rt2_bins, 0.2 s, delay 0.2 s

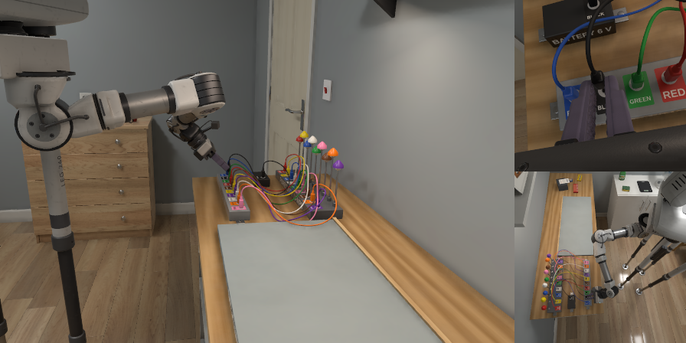R 480 562 74, 65 26 -71, 37 -93 0, 11. Base. Camera 837 -734 442, -18 95 -28, 98 19 3

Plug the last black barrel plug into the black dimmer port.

0 128 128 122 128 128 128 255 128 128 128
